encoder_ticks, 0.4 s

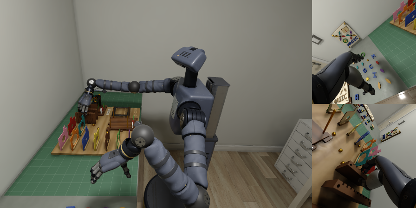R joints 74 20 -47 34 89 -80 -91, 721 -196 108, 26 4 -96, -1 100 4, 23, tips 15 29 124, 24 66 125, 6 66 125, -10 40 66, -21 39 59. L joints 6 62 35 121 70 -103 14, 407 455 246, 0 0 -100, -100 0 0, 96, tips 15 12 123, 21 -106 124, 4 -106 125, -13 -107 122, -28 -104 102. Torso joints 649. Base. Camera 306 902 784, -7 -88 -46, -100 4 7
2890,2274,1512,2430,3058,1140,1008,23,15,29,124,24,66,125,6,66,125,-10,40,66,-21,39,59,2122,2758,2450,3426,2848,873,2203,96,15,12,123,21,-106,124,4,-106,125,-13,-107,122,-28,-104,102,649,0,0,2048

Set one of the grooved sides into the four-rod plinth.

2884,2273,1513,2431,3056,1148,1011,14,15,33,124,24,61,125,6,60,125,-10,40,66,-21,39,60,2122,2758,2450,3426,2848,873,2203,96,15,12,123,21,-106,124,4,-106,125,-13,-107,122,-28,-104,102,649,0,0,2048
